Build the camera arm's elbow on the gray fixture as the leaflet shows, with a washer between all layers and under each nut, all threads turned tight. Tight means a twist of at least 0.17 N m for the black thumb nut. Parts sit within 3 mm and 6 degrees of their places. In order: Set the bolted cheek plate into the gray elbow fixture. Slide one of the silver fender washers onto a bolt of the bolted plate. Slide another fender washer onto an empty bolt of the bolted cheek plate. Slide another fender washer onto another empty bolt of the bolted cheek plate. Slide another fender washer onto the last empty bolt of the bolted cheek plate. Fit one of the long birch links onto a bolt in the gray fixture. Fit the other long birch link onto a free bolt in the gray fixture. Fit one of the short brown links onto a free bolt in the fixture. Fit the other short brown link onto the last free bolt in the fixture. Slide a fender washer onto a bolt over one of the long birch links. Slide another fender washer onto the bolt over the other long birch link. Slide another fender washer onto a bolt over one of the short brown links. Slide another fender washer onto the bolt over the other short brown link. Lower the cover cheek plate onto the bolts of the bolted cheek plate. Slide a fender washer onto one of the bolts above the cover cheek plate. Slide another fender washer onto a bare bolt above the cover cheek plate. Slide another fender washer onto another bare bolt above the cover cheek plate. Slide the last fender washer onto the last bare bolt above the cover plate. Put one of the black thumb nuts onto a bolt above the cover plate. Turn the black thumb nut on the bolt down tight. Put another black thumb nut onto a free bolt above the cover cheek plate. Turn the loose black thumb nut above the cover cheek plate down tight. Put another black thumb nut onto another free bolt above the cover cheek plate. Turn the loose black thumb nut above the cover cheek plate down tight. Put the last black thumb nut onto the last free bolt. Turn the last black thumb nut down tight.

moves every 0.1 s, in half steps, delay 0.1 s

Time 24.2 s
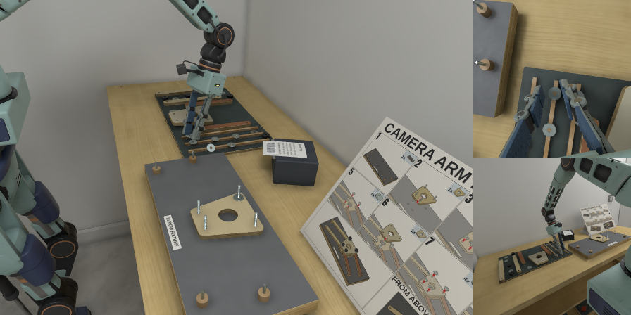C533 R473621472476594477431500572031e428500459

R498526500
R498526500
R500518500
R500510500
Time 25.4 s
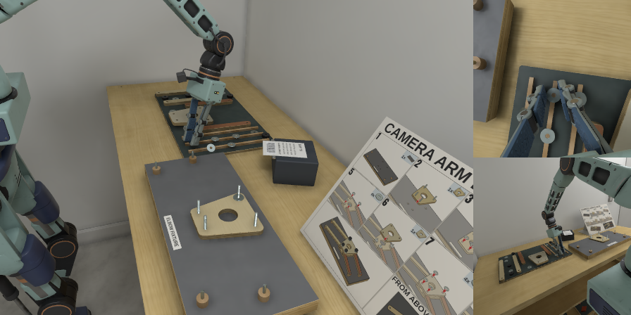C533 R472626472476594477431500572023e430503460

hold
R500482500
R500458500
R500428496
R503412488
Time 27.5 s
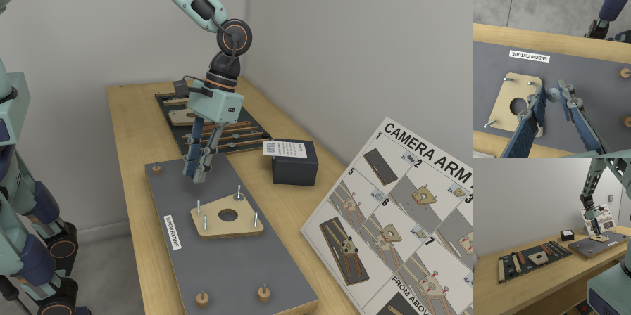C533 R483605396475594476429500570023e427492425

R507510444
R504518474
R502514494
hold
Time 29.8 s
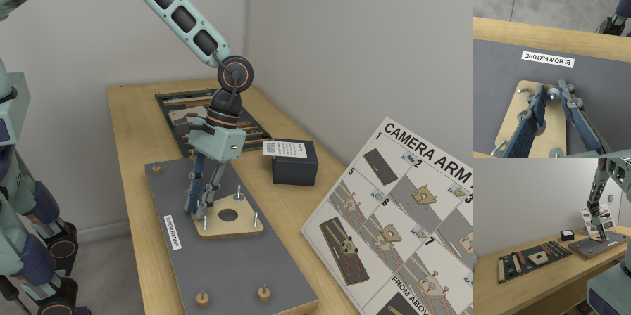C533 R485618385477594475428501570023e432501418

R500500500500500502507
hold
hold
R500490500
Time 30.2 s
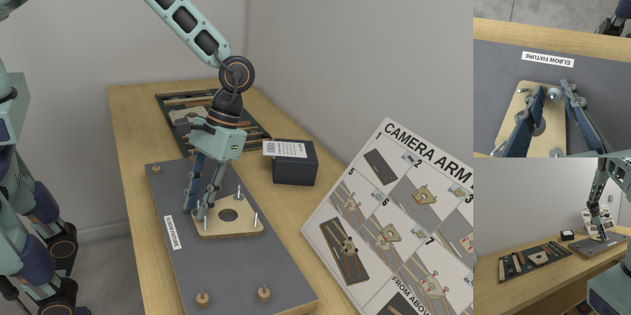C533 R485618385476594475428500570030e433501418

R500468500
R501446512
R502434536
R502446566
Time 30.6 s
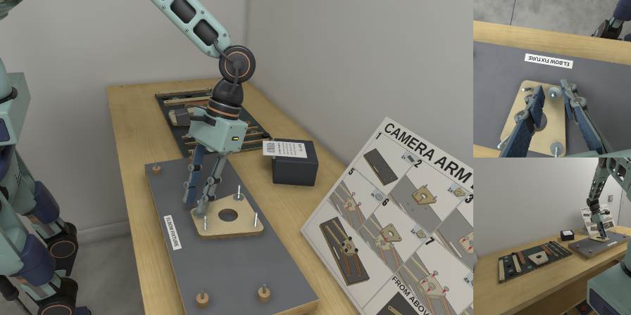C533 R485612386476594475428500570030e430498419

R503474592500502500500
R504496606
R506502611
R506502611
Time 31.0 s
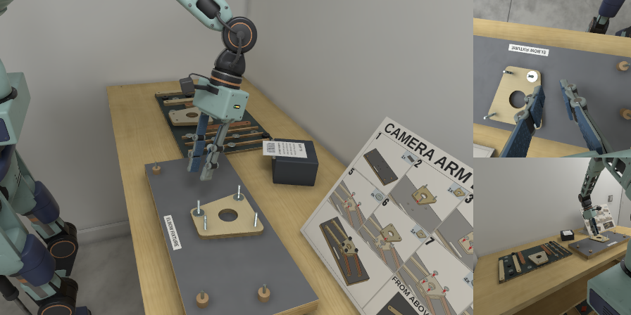C533 R486605404476594476429500570030e428493427

R504502610500502500500
R504502610
R506500611e508514541
R506500611
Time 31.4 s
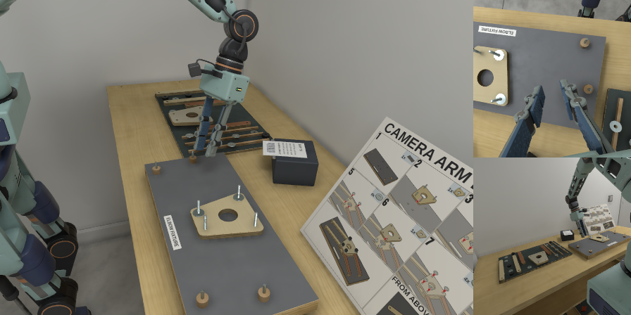C533 R487605428476594475430501571030e429494438

R504502610502502500500
R503502612
R506500609
R506504609
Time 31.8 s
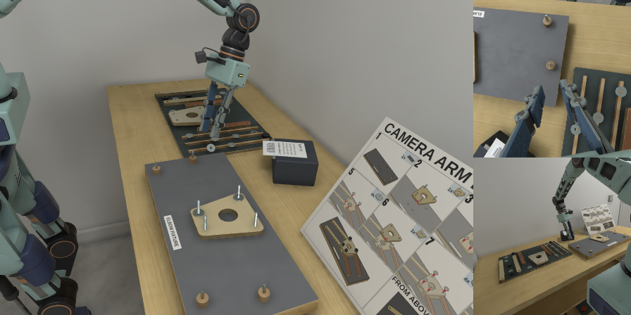C533 R488605452476594476430500572030e430498448

R504512608500502500500
R503532590
R503564558
R502572528
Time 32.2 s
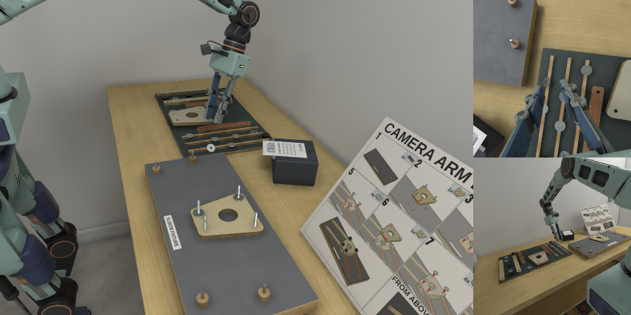C533 R489608475475594476431500572030e432508459

R501556510
R500530502
R500514498
hold
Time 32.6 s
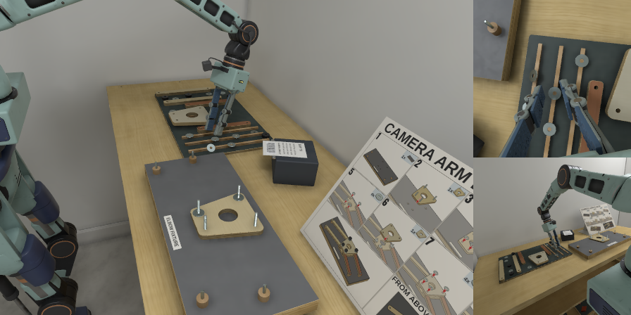C533 R489620479475594476431500572030e435516462

hold
hold
R500512500
R498526500
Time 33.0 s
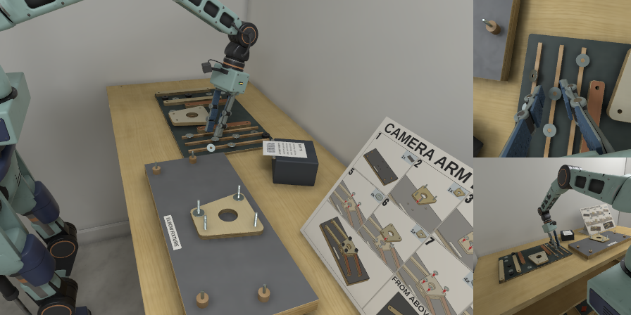C533 R489621479475594476431500572030e435516462

R498526500
R500518500
R500510500
R500506500
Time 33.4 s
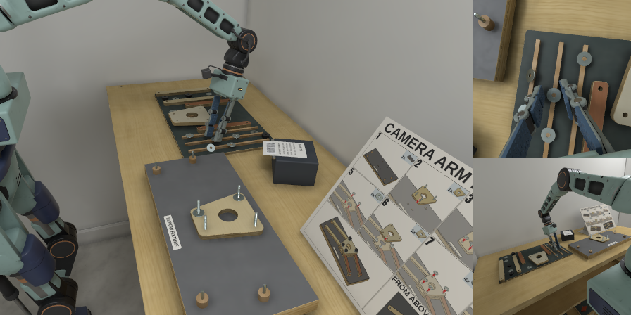C533 R489625479475594476431500572030e436518463

hold
R500500500500500500489
hold
hold
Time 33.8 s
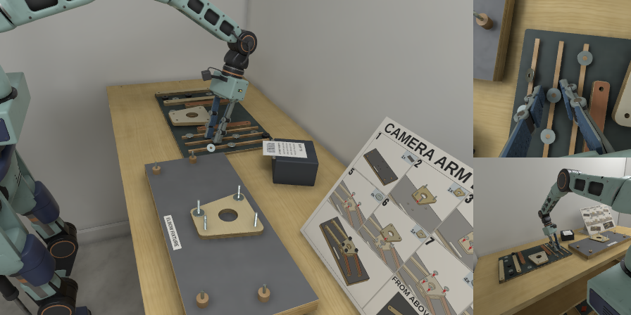C533 R489626479475594476431500572030e436519463

hold
hold
hold
R500478500
R500454500
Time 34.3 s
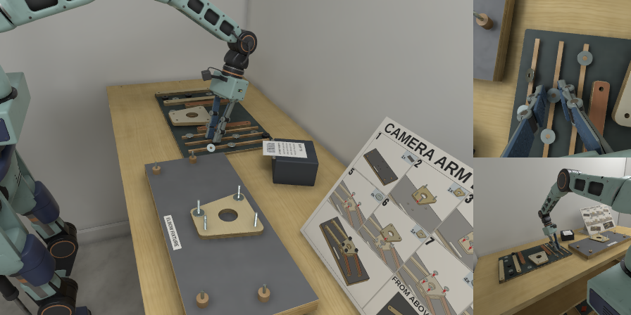C533 R489626479475594476431500572023e436519463

R500424494
R501410484
R501422452
R501450420500498502500
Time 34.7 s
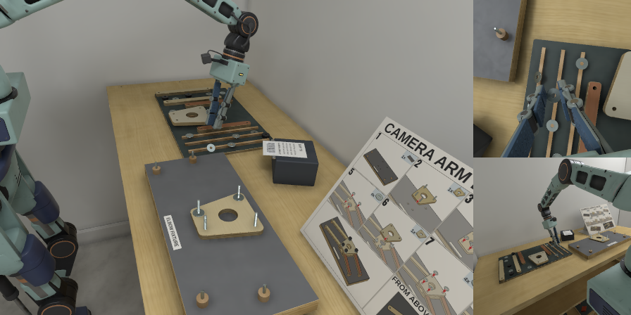C533 R489612477476594476431500572023e433509461

R500478402500496502500
R500494396
R500500394500496500500
R502500394500496500500
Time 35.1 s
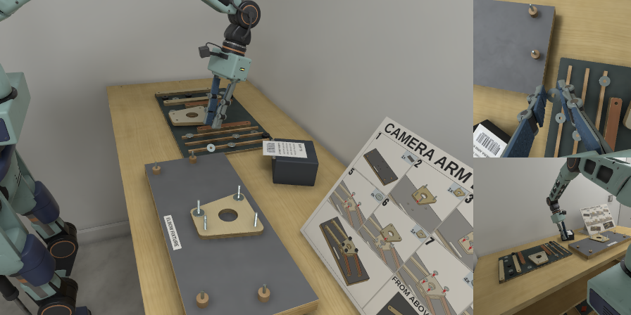C533 R489605458476594476429500571023e431500451

R500500394500496500500
R500502392498496500500
R500502394498496500500
R502500394
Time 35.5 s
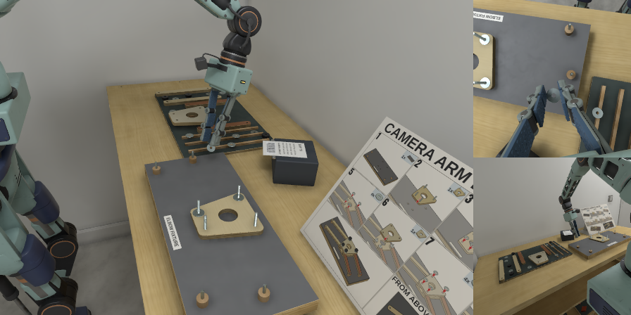C533 R489605434477594475427500569023e430496440

R502500392500496500500
R500500392500496500500
R500500396
R500500396500496500500
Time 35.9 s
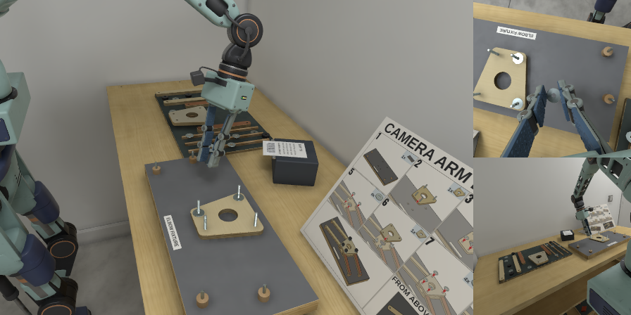C533 R489605411477594475426500567023e430495430

R500502394
R500502394498496498500
R502500398498496498500
R501500408
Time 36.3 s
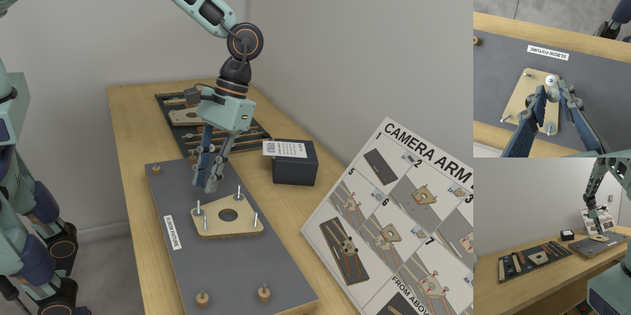C533 R489606388478594474424500565023e430496419

R500510438500498500500
R500518470
R500512492
R500504498
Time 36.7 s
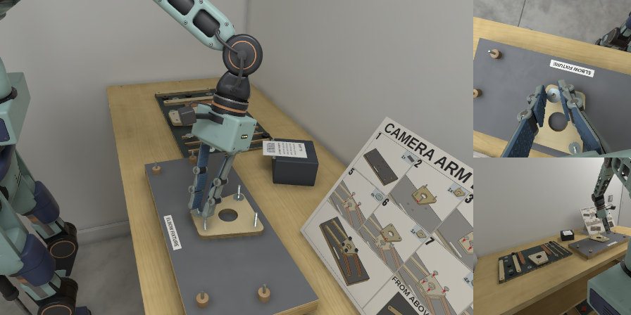C533 R489607374478594474423499564023e430499413

R500502500
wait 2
R500500500
hold
R502504500
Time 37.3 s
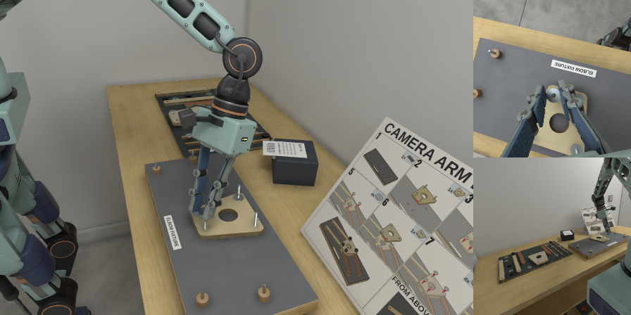C533 R489608373478594474423500564023e430500413

R502508500
R502510500
R502508500
R500508500
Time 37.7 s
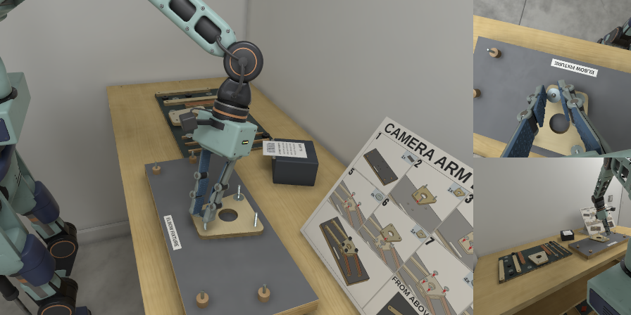C533 R489610373478594474423500564023e431501412

R500512500
R500520500
R500530500
R500532500
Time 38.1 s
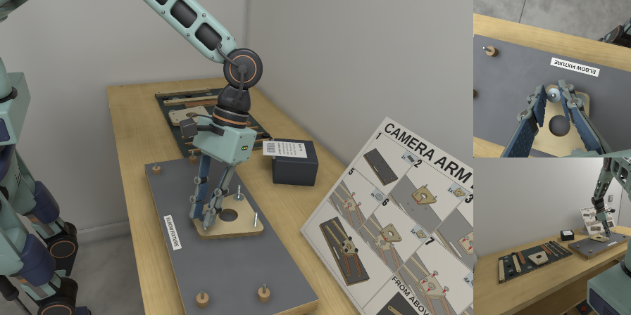C533 R489613373478594474423500564023e432502412

R500530500
R500518500
R500508500
hold
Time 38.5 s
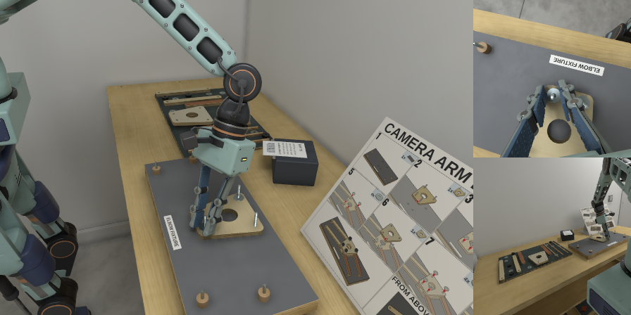C533 R489618373478594474423500564023e434505412

R500502500
hold
hold
R500502500500500500510
R500502500500500500507
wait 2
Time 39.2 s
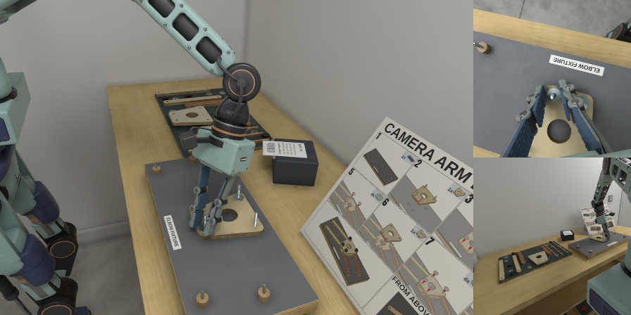C533 R489618373479594474423500564029e434505412

R500492498
R500472498
R497448510
R494432530
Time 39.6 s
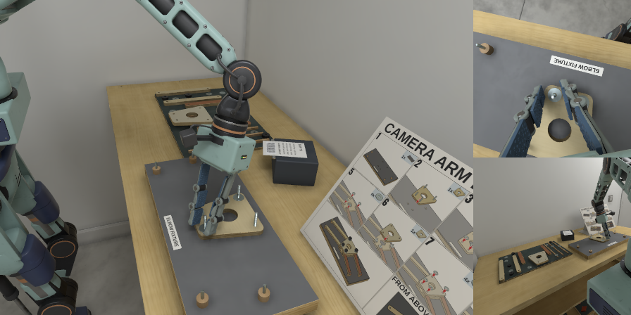C533 R490616373478594474423500564030e433504412

R489444555500502502500
R485472583
R482496601500504502500
R480500607500504500500
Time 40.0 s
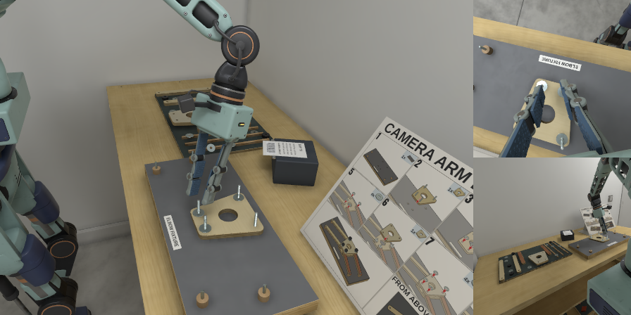C533 R487605384478594474423500564030e429495418

R480500603500504500500
R480500601
R480500605500504502500
R480500603e492492536
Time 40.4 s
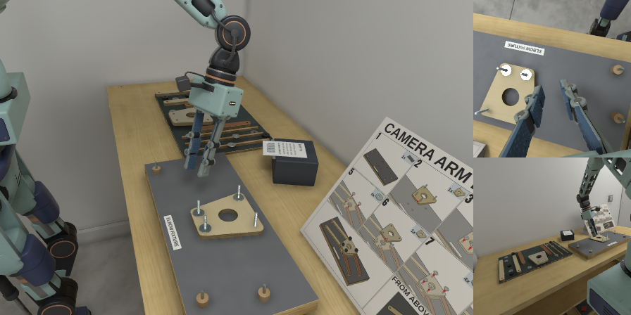C533 R483605407478594474425500566030e426490429

R480500603502504500500e492492536
R480500601502504500500e494494540
R480502605
R480502605500504500500
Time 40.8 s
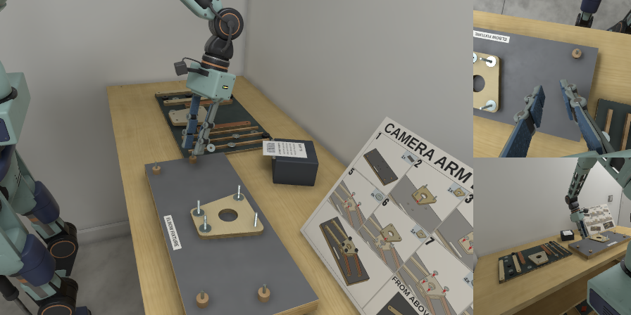C533 R479605430477594475427500568030e424488438

R480500603
R480500603500504502500
R480500603502504502500
R482502603502504500500
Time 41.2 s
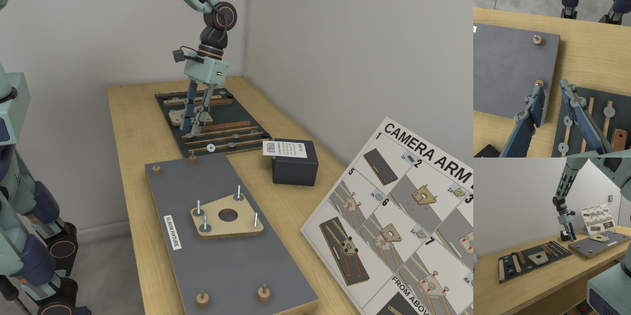C533 R474605452476594475429501570030e423489448

R480506603
R480514601500502500500
R483534581500502500500
R491562552
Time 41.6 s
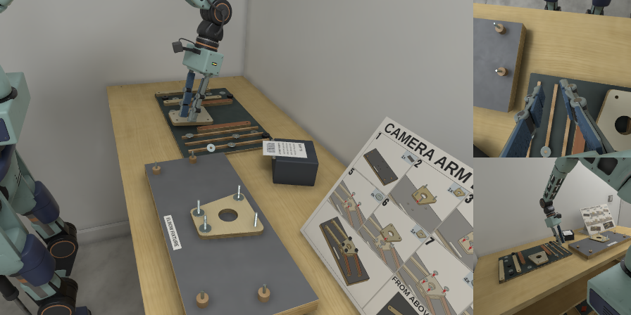C533 R470607475476594476430500571030e423492458

R496570526502502500500
R497552510
R500526500
R500512498
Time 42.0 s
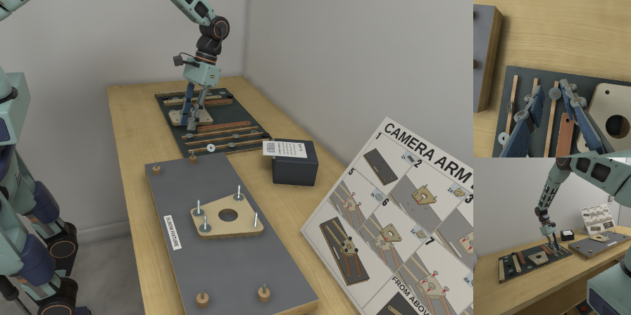C533 R469619482475594476431500572030e426500464

hold
hold
hold
R500512500
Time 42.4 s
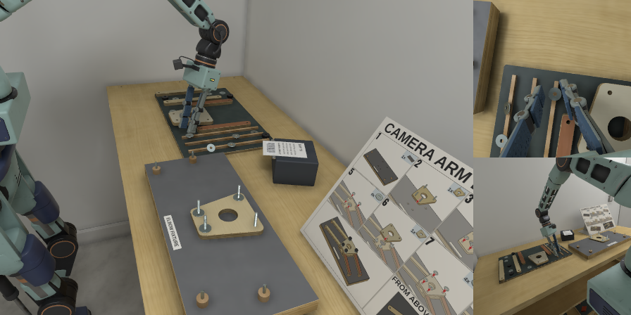C533 R469621482475594476431500572030e427501464

R500524502
R500526502
R500520500
R500510500
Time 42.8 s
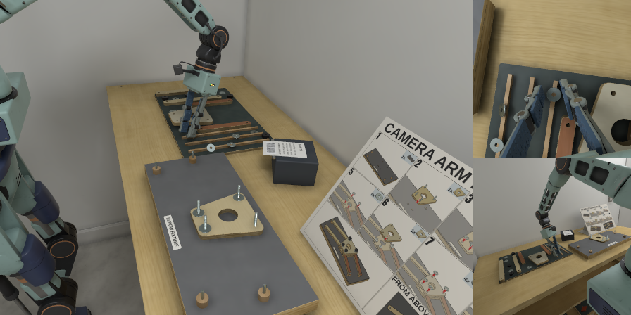C533 R468625483475594476431500572030e428503464

R500504500
hold
R500500500500500500489
hold
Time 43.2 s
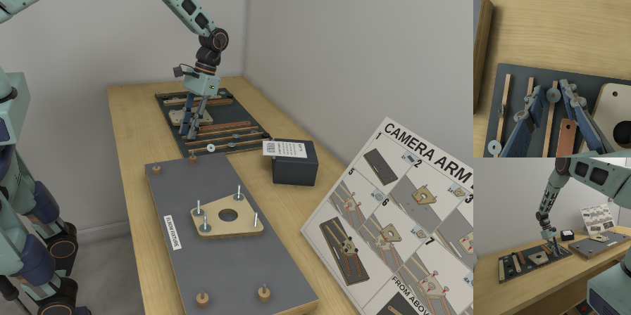C533 R468626482475594476431500572030e428504465

hold
hold
hold
hold
R500480500
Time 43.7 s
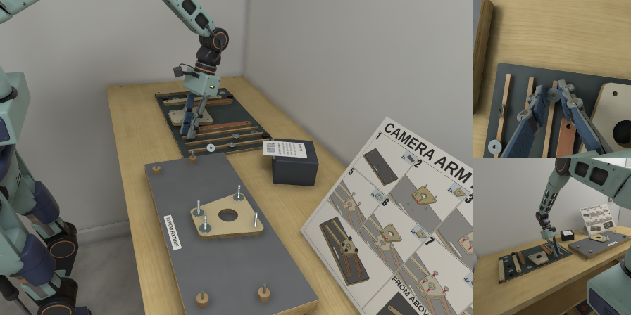C533 R469626482475594476431500572023e428504465

R500454498
R502426494
R507412484500498500500
R519424457500492502500
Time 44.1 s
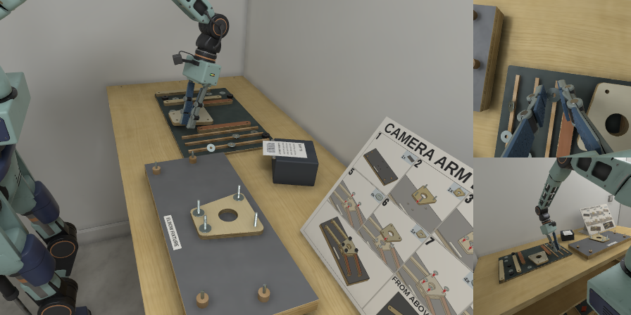C533 R469614482476594477431500572023e425498463

R530450428500486502500
R541478410500484502500
R542494404498484500500
R542500404498484500500
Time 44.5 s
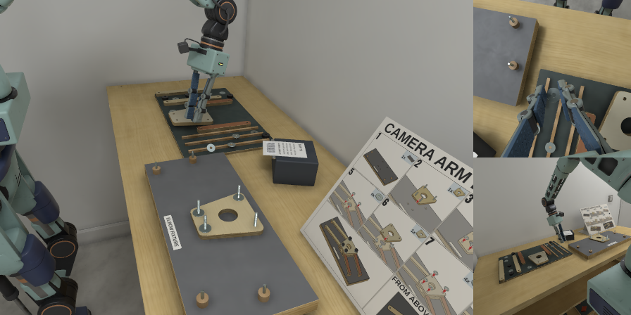C533 R476605466477594475424499565023e424492455

R544500402498482500500
R544502402500482500500
R542502404500484498500
R542502404500484498500
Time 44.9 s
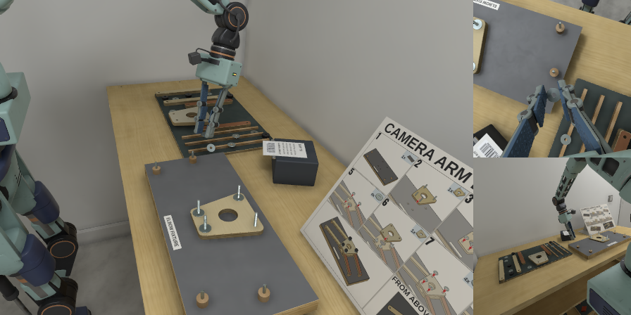C533 R485605445481594472416499555023e427493446

R544500404500482500500
R544502402500482500500
R544500402500484498500
R542500404498484498500
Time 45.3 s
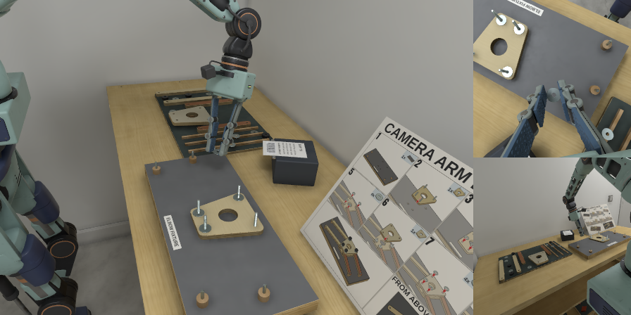C533 R494605423484594470410499544023e430495437

R542500404498482498500
R544502404500482500500
R544502402500484500500
R544500402500484498500
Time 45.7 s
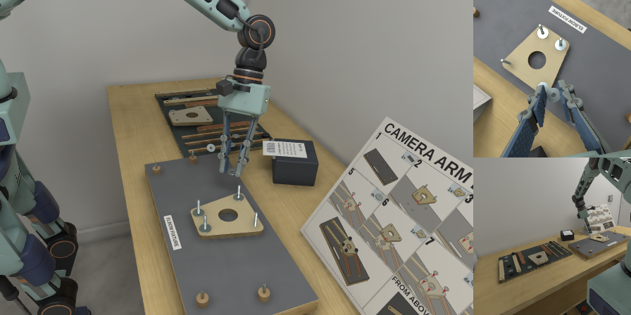C533 R504605402488594468405499532023e433500427

R542500404498482498500
R539500410498484498500
R537504420500486498500
R525510445500490498500
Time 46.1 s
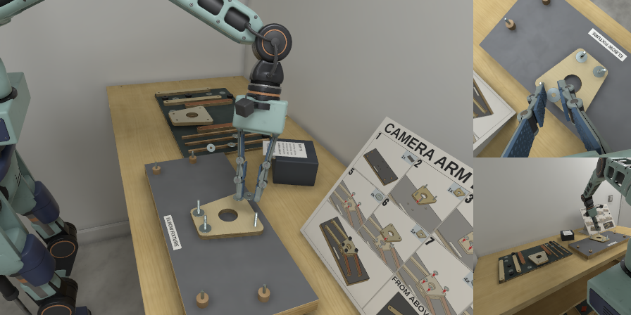C533 R513605382492594467402499520023e436508418

R512516473498494498500
R504512492
R502506500
hold
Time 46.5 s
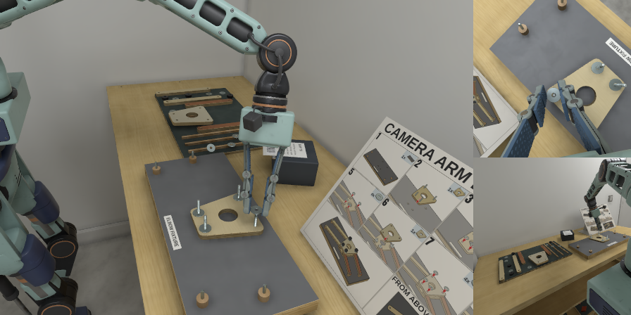C533 R515608376495594466401500516023e437512414

hold
hold
R500504502
R502506504
R502508502
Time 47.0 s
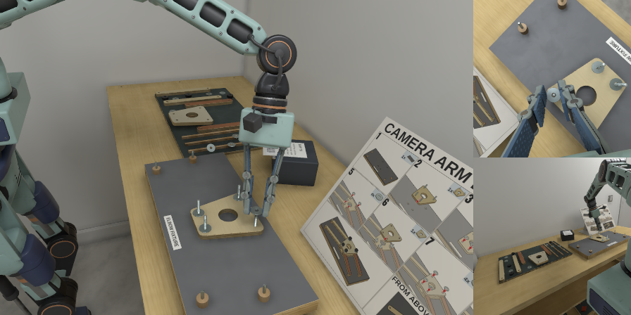C533 R515609377495594466401500516023e438513414

R500508500
R500508500
R500510500
R500520500
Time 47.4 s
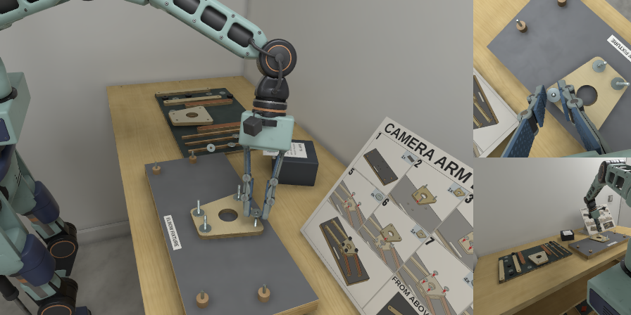C533 R515610377495594466401500516023e438514414

R500530500
R500534500
R500530500
R500518500
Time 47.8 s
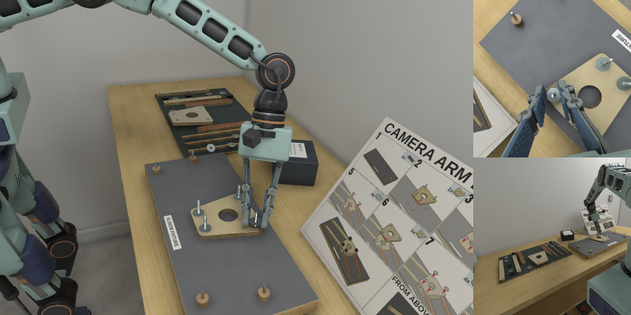C533 R515617377494594466401500516023e439517414

R500508500
R500502500
hold
hold
R500502500500500500510
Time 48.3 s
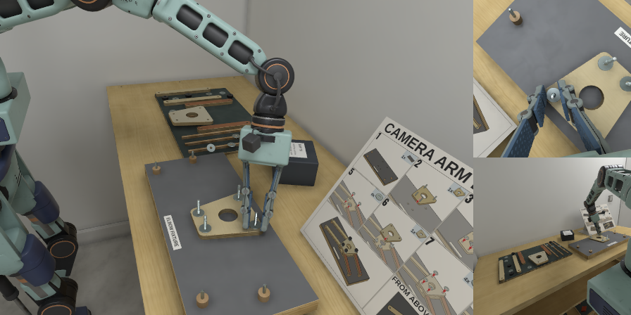C533 R515618377495594466401500516023e440518414

R500502500500500500508
hold
hold
R500490500
